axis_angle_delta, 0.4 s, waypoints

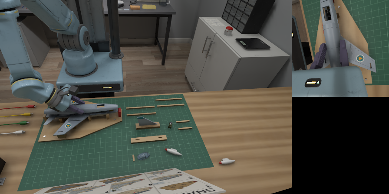R 393 40 74, 0 68 -73, 100 0 0, 36. Base. Camera 852 205 583, -70 14 -70, 14 99 6

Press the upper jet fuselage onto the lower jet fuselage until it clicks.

position: 0.0 0.0 -0.7; rotation: -0.80 -0.25 -0.55 0.4; gripper: 2.7
